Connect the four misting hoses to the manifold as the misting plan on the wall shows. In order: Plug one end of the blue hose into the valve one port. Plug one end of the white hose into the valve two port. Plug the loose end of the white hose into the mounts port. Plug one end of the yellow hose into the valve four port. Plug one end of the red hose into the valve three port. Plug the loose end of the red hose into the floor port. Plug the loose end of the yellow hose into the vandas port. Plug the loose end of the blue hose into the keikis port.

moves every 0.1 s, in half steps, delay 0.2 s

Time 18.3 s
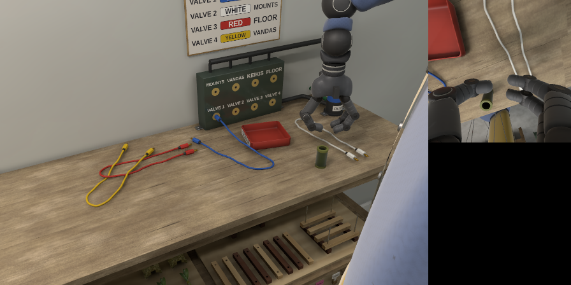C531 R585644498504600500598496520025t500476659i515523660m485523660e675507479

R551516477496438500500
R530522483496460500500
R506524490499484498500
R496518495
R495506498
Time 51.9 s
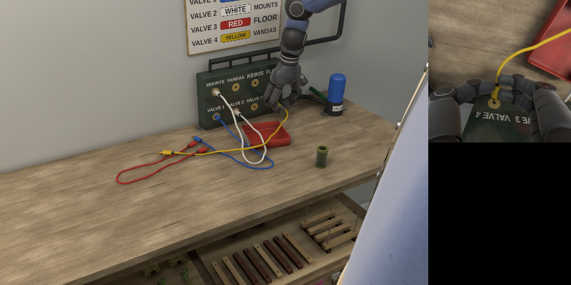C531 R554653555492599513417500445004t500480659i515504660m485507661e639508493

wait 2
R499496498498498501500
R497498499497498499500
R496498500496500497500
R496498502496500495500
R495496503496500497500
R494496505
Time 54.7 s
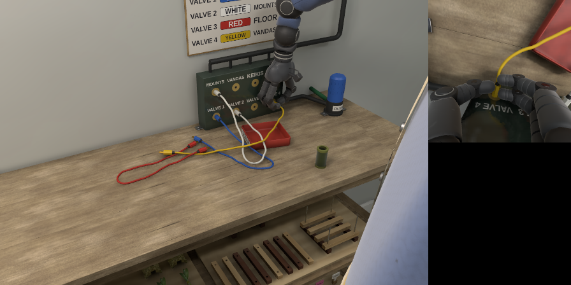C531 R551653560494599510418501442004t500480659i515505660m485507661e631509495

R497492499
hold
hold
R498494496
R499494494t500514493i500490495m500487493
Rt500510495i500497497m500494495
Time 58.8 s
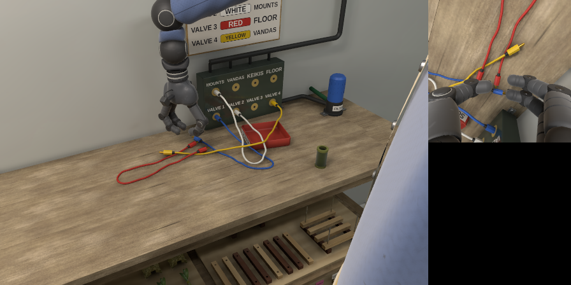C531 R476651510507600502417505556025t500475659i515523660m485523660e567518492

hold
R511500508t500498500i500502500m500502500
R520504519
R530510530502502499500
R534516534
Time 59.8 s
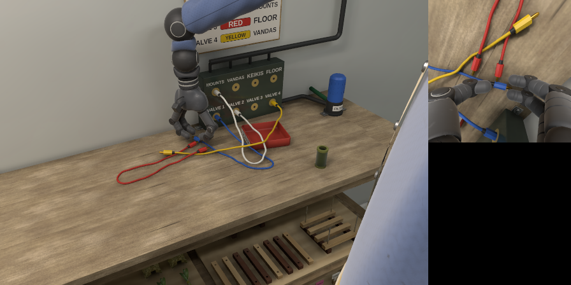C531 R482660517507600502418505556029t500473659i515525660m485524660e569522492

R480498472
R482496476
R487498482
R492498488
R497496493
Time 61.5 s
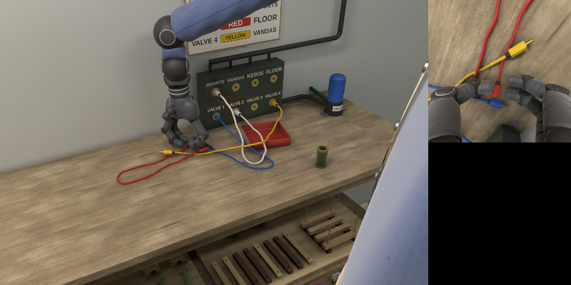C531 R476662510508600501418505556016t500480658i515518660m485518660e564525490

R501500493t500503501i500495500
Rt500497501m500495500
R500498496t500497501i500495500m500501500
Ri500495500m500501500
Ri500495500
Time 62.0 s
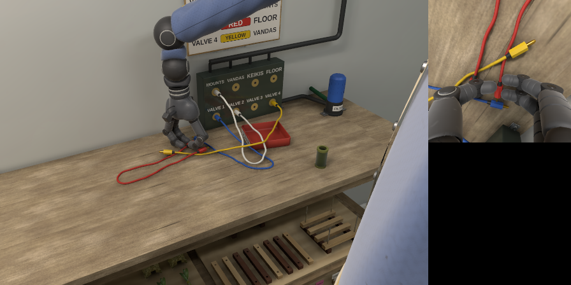C531 R476662510507600502418505556008t500483658i515512660m485513660e565525491

Ri500495500
Ri500495499
Ri500494499
Rt500505499i500497498m500497499
hold
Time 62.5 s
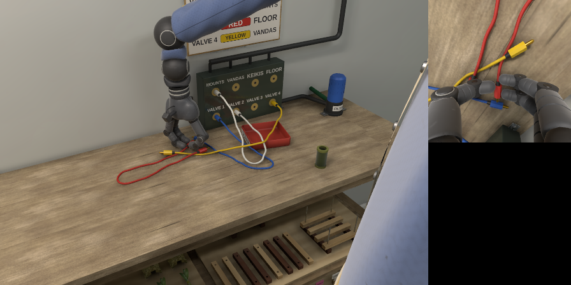C531 R476662510507600502418505556008t500481658i515507661m485514660e565525491

hold
Rt500504499m500497499
hold
R501492497
R501476497
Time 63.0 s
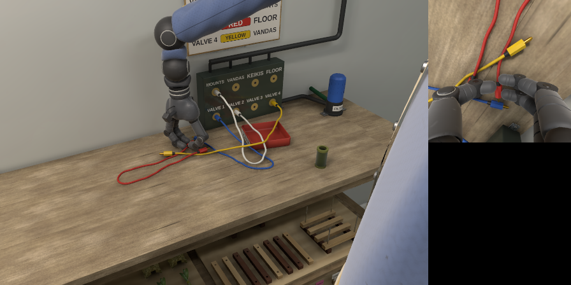C531 R476663510507600502418504556005t500483658i515507660m485514660e565525491

R499456498500496500500i500496498
R500432496500490500500t500504498m500496498e510462506
R499416489501484502500t500505498i500495497e511450510
R493404472501480502500m500495498e513448509
R488412448500478500500t500506497i500494497e509460505
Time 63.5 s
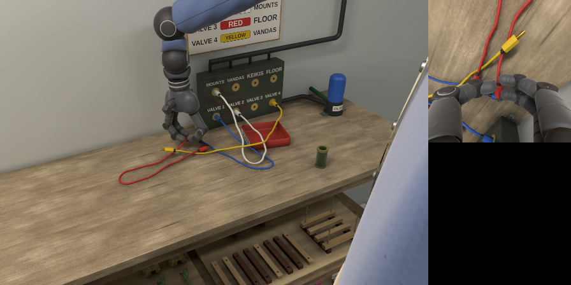C531 R476652510506600503415504552005t500483658i515508661m485513660e569516493

R479432415500480500500e491470500
R473456389500482500500t500507496i500493496m500494497e476484496
R468470380500484500500e465492492
R477478378500484500500t500508496i500493496m500493497
R494476376498482501500i500492496
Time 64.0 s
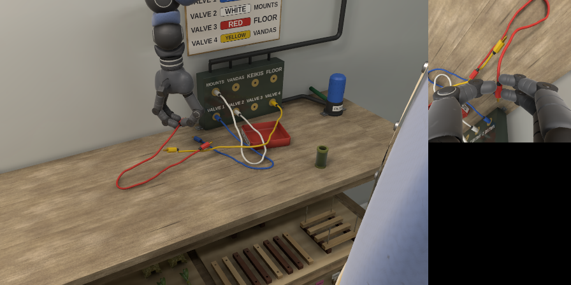C531 R470633486504600505406502534005t500483659i515507661m485513660e567508493

R524478393498480501500t500509495i500492495
R563478423500476500500t500510495i500491495m500492496
R594480461500476500500
R612482493498478501500t500511494m500491495
R617486521498480501500i500490494
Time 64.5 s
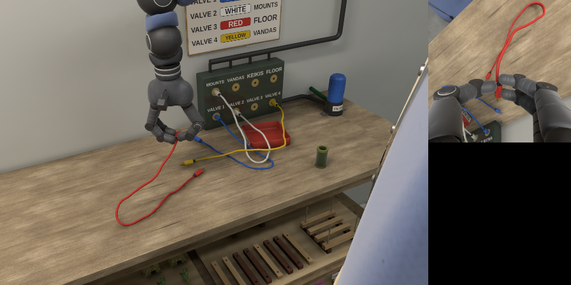C531 R478628463502600507401500516004t500483659i515507661m485513660e575506495

R611490546499482498500t500512494m500490495
R602490564499486498500t500512493i500489494
R597492575500488500500t500513493m500489495
R592492580502488499500i500488493m500489494
R594492584502488499500t500513492
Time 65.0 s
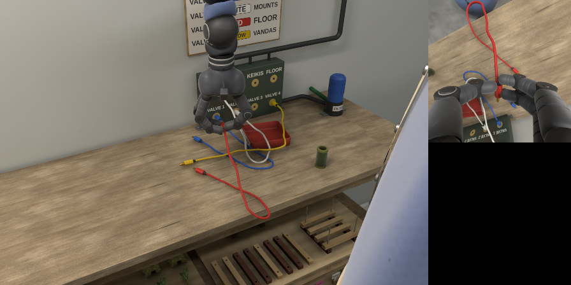C531 R508625474499600506400499499004t500484659i515507661m485513660e610505498

R587494584502488499500m500488494
R584500591502488499500
R572508598502486499500
R555520604503484501500
R540530610504484500500
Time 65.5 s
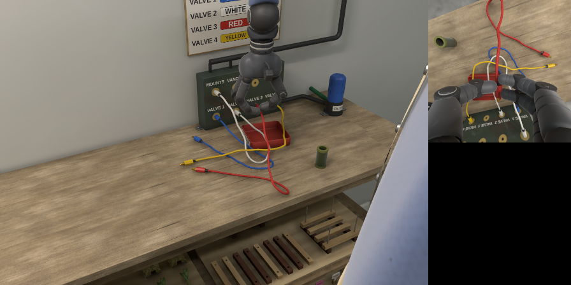C531 R534625502498600507401499485003t500484659i515506661m485513661e637506494

R525536610504484500500
R511542606504482500500
R506548595504482500500e453464514
R502552577504484500500e443466516
R497558568505484502500e450492511
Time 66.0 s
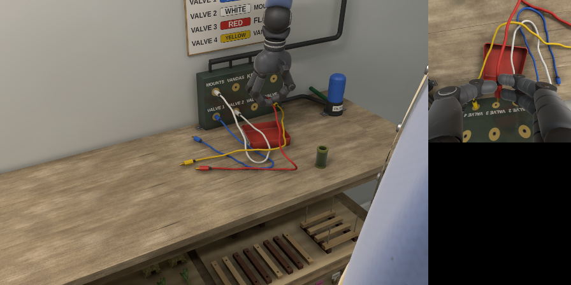C531 R540636530497600508404499470003t500484659i515506661m485513661e637506494

R494560543505486502500
R490548525505488502500
R491540518503490501500
R487518515
R488502512t500511493i500490494m500490495
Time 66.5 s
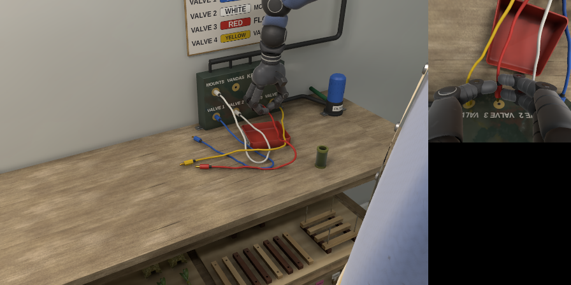C531 R539652545495599509410500457003t500484659i515506661m485513661e627508496

R494496505t500510495i500491495m500491496
hold
R501496497t500511494
Rt500510494i500492495m500492496
Rt500508496i500493496m500494497
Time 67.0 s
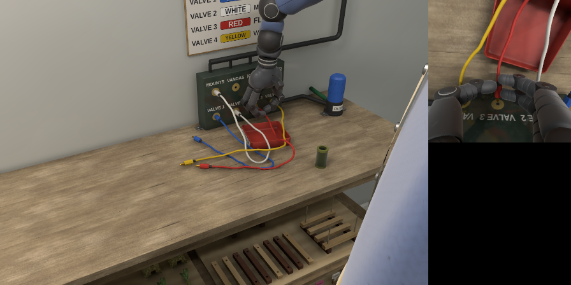C531 R537653547495599510410500457003t500483660i515506661m485512661e625509496

hold
R499496498
R496498502
R495500504499500498500
R495498507
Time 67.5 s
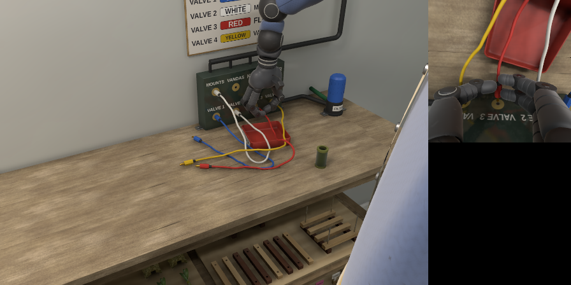C531 R537653547495599510410500457004t500483660i515506661m485512661e624509496

R495496507
R496496506
R498496505
Rm500493496
R498496501t500510494i500492495m500492496
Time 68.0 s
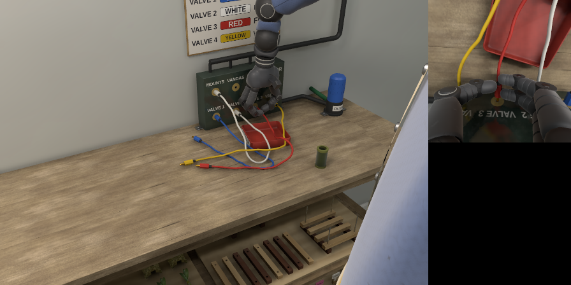C531 R536654549496600509410500457004t500483660i515506661m485512661e621509497

Rt500511493i500491494m500491495
R498496501t500512493i500490494m500490495
Rt500513492i500489493m500489494
Rt500514492i500488493m500488494
hold
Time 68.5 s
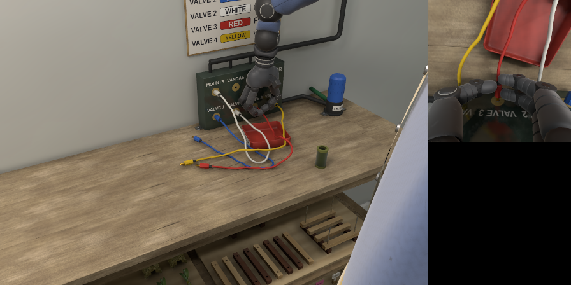C531 R536654550496599509410500457003t500484660i515506661m485512661e621509497

hold
R498494501t500515491
R497492504500498500500
R495490507
R493488512500498500500
R492490515500496500500
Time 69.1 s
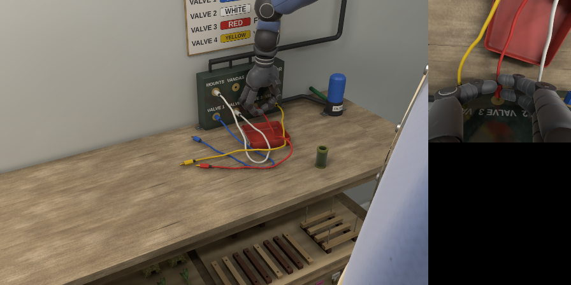C531 R535653550496600509410500456003t500484660i515506661m485512662e621509497

R490490516503496501500
R486490522503496501500
R484492528
R484492526501498502500
R486494522
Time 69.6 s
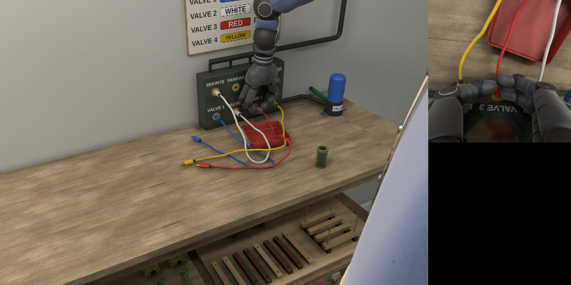C531 R535653552496600508412501453003t500484660i515506661m485513662e618510497

R490494516504502503500
R495494507504504503500e498496501
R496494502
hold
hold
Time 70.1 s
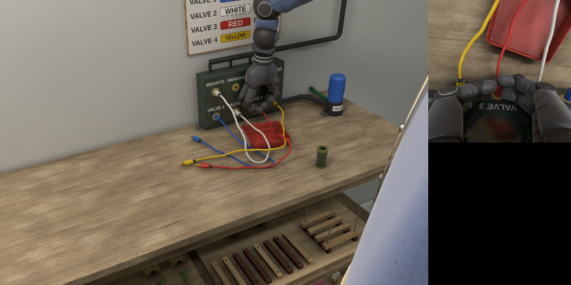C531 R535653552496600509411500454003t500484660i515506661m485512662e619509497

R497492499
R499492494
Rt500509493i500495495m500493494
R498494496t500499498i500508498m500503497
Rt500493498i500516499m500510498
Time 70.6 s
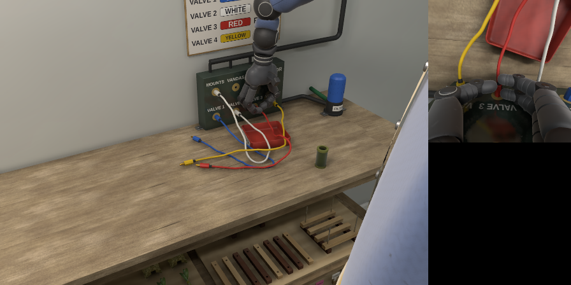C531 R535653552495600509411500454003t500484660i515506661m485512662e620508497

R500492496t500491499i500517500m500511499
hold
Rt500496500i500506500
Rt500499500i500501500m500501500
hold
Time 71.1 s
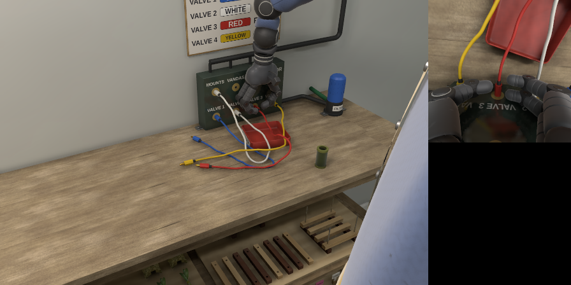C531 R535652552495599509411500454026t500475659i515523660m485523660e620508497

R501494493t500501500
R506486484
R513478472
R525474450
R533472431
R538472417
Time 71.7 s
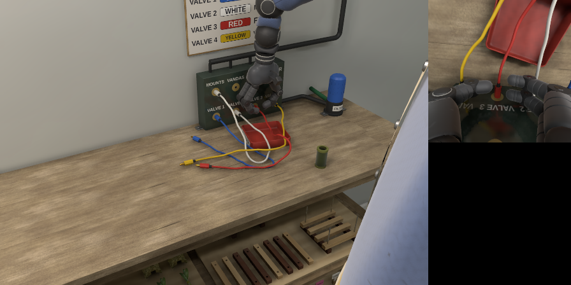C531 R537650547495599509411500454025t500476658i515523660m485523660e627506496

R538474408499498498500
R530476397499492498500e548490488
R517480388497484499500e535488490
R495488389496476497500
R476494396498468496500
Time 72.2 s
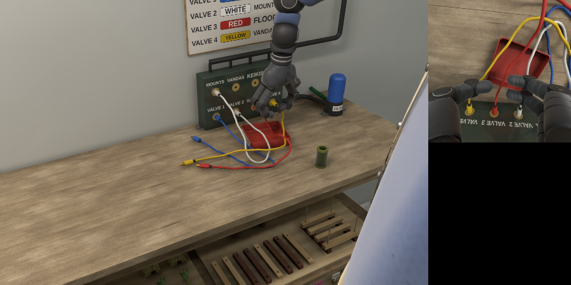C531 R547643519495599509414501448025t500476658i515523660m485523660e644503492

R450498397498458496500
R430498401498452496500e431500518
R411496408498450496500e407494523
R401496419498448496500e394496520
R394498432498448496500e384498518
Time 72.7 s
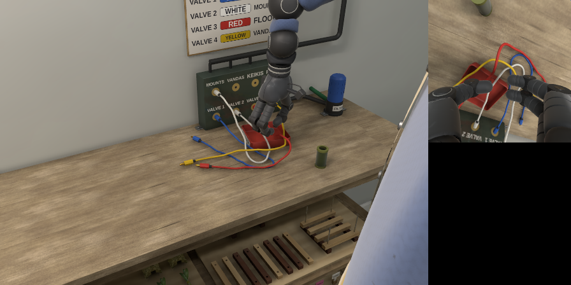C531 R534642495495600507437503422025t500476658i515523660m485523660e630503496

R389502445498450496500e377502513
R393506467497456499500e390504507
R396508488498462501500
R413514500500472500500
R432522502500480500500
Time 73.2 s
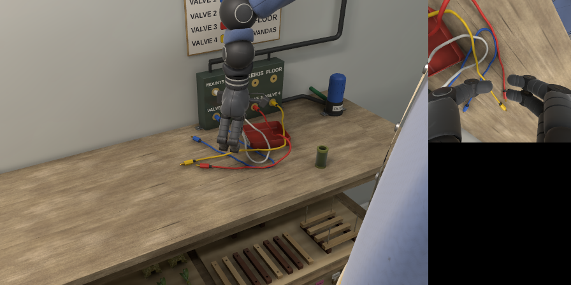C531 R502644481495600503482502402025t500476658i515523660m485523660e598503498

R462526500501488502500
R490526498501496502500
R503514496
R503502496
hold
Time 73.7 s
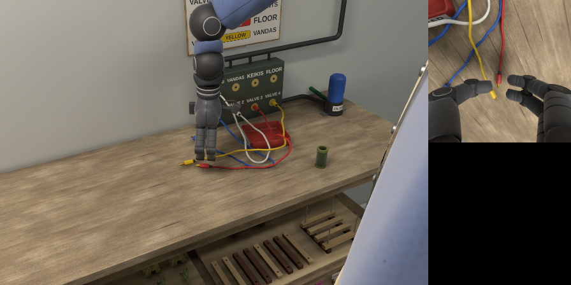C531 R492651481495600503492502400025t500476658i515523660m485523660e587507497

hold
R501510497501494502500
R501526497502488504500e504512500
R503536496502486504500e497516499
R502540495500488504500
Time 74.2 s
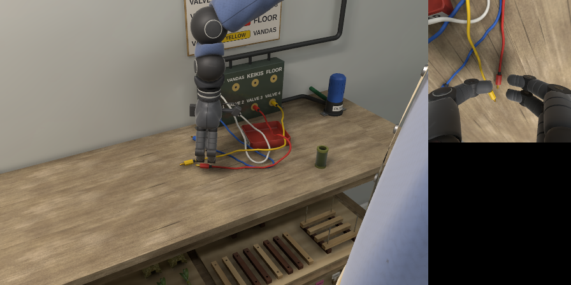C531 R492653481494600503495503400025t500476658i515523660m485523660e587508497

R502534495
R501524497501498502500t500504500i500496500m500496500
R501514497t500505500i500495500m500495500
R499504498i500495500
R501500497t500503500i500495500m500495500
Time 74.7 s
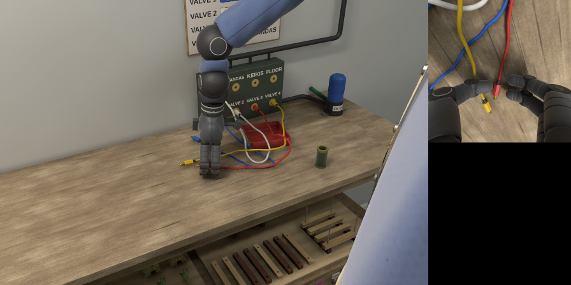C531 R493663480492600502502503400022t500477658i515522660m485522660e586513497

R501500497t500503500i500495500m500495500
Rt500503500m500495500
Rt500503500i500496501m500495500
R501496497t500499500i500496501m500495500
Ri500496501m500501500
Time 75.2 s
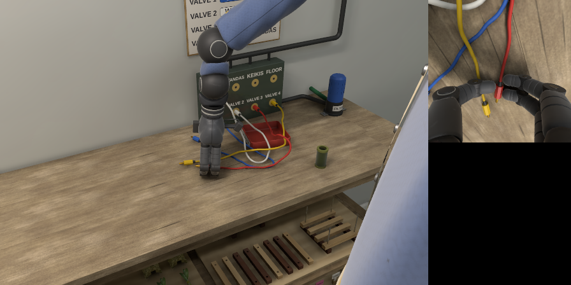C531 R493663481491600502502503400010t500482659i515514659m485514660e586513497

Ri500495500
Ri500495500
R499496498i500495500
Ri500495500
R501496497i500495500
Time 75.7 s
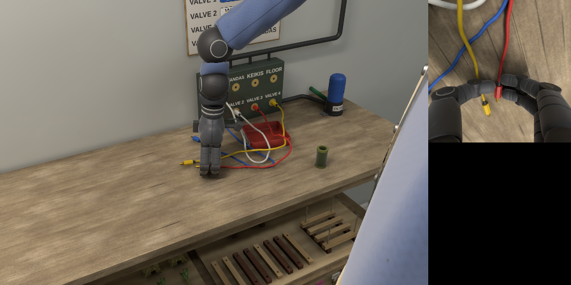C531 R493663480491600503502503400010t500480659i515509660m485515660e587513497

Rt500502500i500499500m500499500
Rt500507497i500497497m500495498
Rt500511495i500493495m500492496
Rt500514493i500490494m500489495
Rt500511494i500491495m500491495
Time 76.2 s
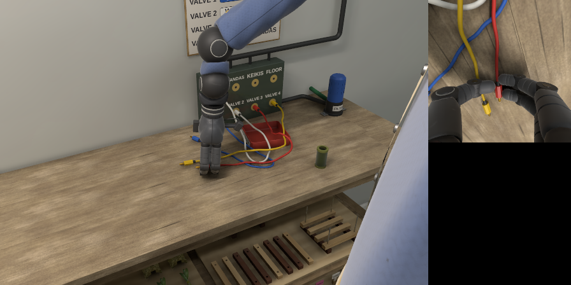C531 R493663481491600503502503400007t500482659i515507661m485515660e587513497

Rt500507496i500493496m500493497
Rt500505498i500495497m500495498
Rt500503499i500496498m500497499
R499490498
R499476498
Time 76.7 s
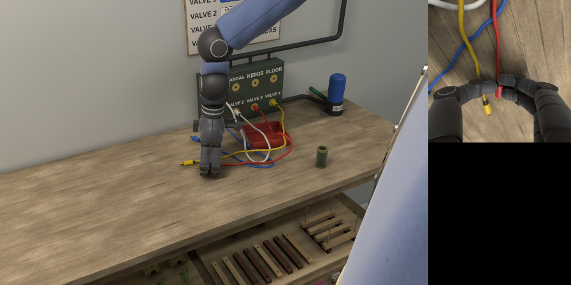C531 R493663481491600503502503400005t500483658i515508661m485514660e587513497

R500458496
R500438496500502500500e512468503
R501422497e517458503
R499408498500502500500e517452503
R505400502499506498500
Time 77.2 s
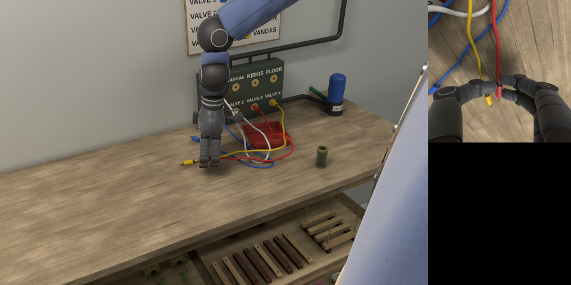C531 R493650481491600503502503400006t500483659i515508661m485514661e591505497

R515394513499510498500
R528400526499516498500
R544420541499524498500e562466499
R556438555499532498500e565474497
R565452566499536498500e573484496
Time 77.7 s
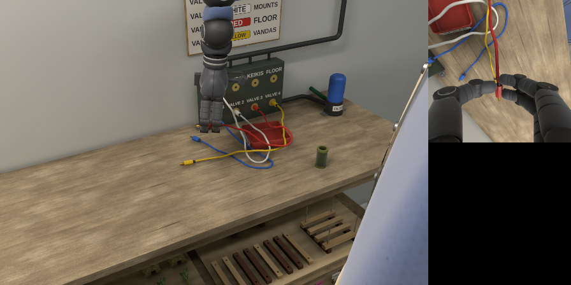C531 R497626485491600504491503400006t500483659i515508661m485514661e604493498

R573464573499538498500e577494494
R579478575497542499500e576504492
R581486581500544500500e575508490
R583492580500544500500e570510488
R584496582500544500500
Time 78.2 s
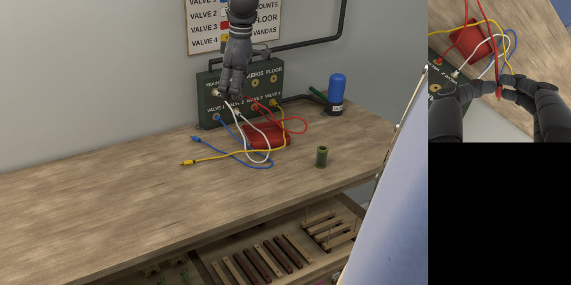C531 R517616506493600505456501410006t500483659i515508661m485514661e626491496

R581498581500544500500
R581502581502544499500
R580508579502544499500e539512490
R577512576502542499500e533508491
R568516567503536501500e523514493
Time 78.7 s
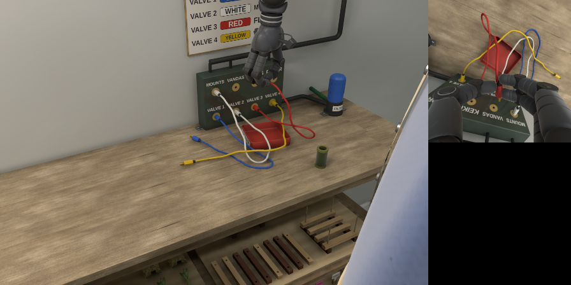C531 R540617530495600507423500437006t500483659i515508661m485514661e643494492

R559526562503532501500e518520496
R541534558503526501500e496516502
R524542550502518499500
R500538538
R488528526
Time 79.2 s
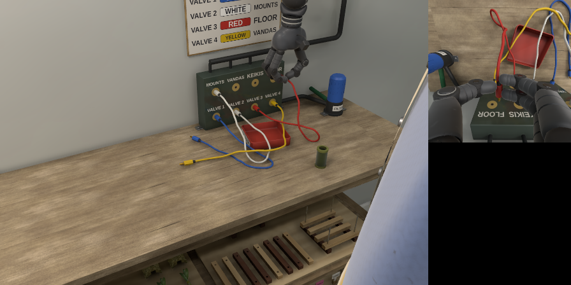C531 R556625548496600508407500463006t500483659i515508661m485514661e646498492

R486512518
R492500511
R495494504
hold
hold
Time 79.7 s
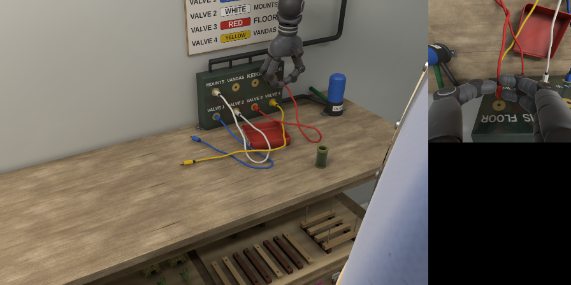C531 R554631555497600509406500465006t500483659i515508661m485514661e640499493

hold
R499496498500498500500
R500496500497496499500
R501494502
R499494503497498499500
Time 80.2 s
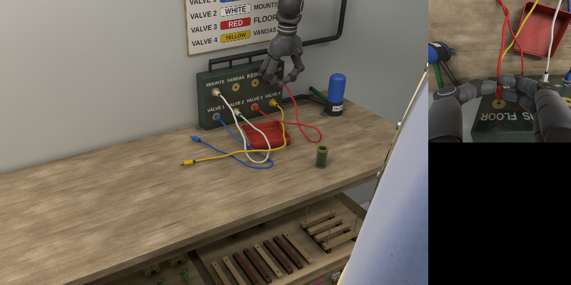C531 R553631556497600508407500463006t500483659i515508661m485514661e639499493

R498494505
R496496506
R495496504
R495496504
hold
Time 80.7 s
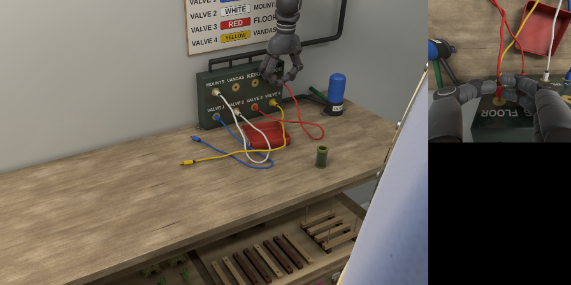C531 R553630558497600507407500462006t500483659i515508661m485514661e637499494

R498494501
hold
R498496501
hold
hold
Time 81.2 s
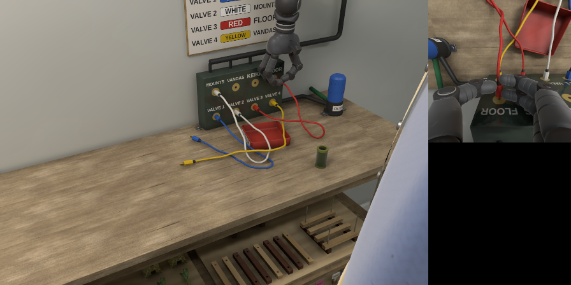C531 R553630558497600507407500462006t500483659i515508661m485515661e636499494

R496496502
R495496504500498500500
R495494507
R494494510500498500500
R493496512500496500500
R492496515t500506497i500494497m500496498
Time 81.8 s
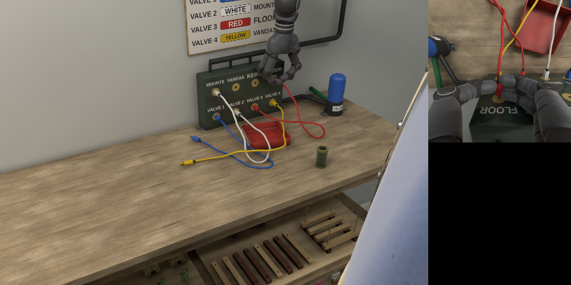C531 R552630560497600506408500461006t500483659i515508661m485514660e634499495

R492494520501498502500
R487494524500498500500
R487494524t500507496i500493496m500495498
R488494521
R493494512500508500500t500508496i500492496e484496503
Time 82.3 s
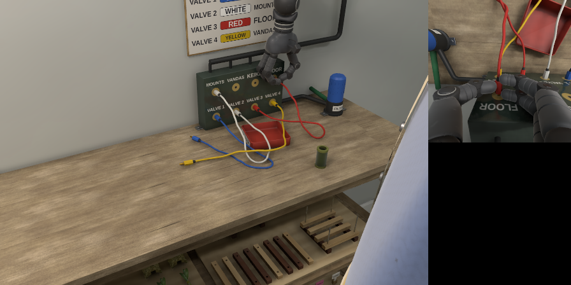C531 R551631561497600507410500456006t500483659i515508661m485513660e633500495

R497494504500510500500i500491495m500494497
R498494501
R497494504497508499500t500510495i500490495m500493497
hold
hold
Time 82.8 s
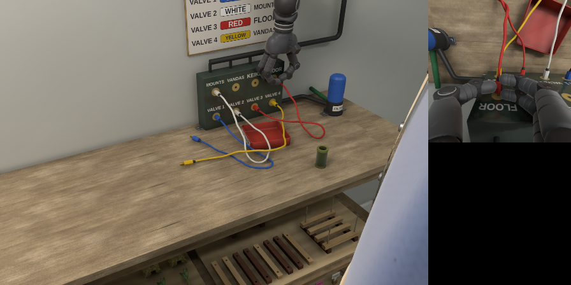C531 R551631561496600507410500457005t500483659i515508661m485513660e634499495

R496494502t500509495i500492495m500494497
R498494496t500503497i500500497m500500498
R501496493497502499500t500497499i500509498m500506499
R504496489496496497500t500494500i500512499m500508500
R506496484496492497500i500513500m500509501
